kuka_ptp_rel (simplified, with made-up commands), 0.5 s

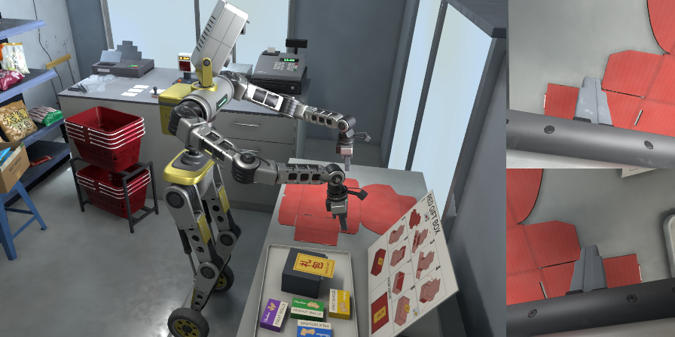R joints 72 25 -75 50 68 -70 20, 643 -226 902, 27 2 -96, 9 -100 0, 0. L joints 65 20 -57 55 53 -87 31, 607 199 903, 14 1 -99, 9 -100 0, 0. Torso joints 460. Base. Camera 683 -1457 1801, -25 83 -49, 96 30 1

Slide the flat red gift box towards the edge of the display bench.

R: PTP_REL {A1 -1.32, A2 -0.86, A3 0.03, A4 -1.74, A5 -0.45, A6 1.65, A7 -0.68}
L: PTP_REL {A1 -0.85, A2 -1.18, A3 -0.27, A4 -2.13, A5 -0.70, A6 1.91, A7 -0.50}
L: GRIP(0.3)
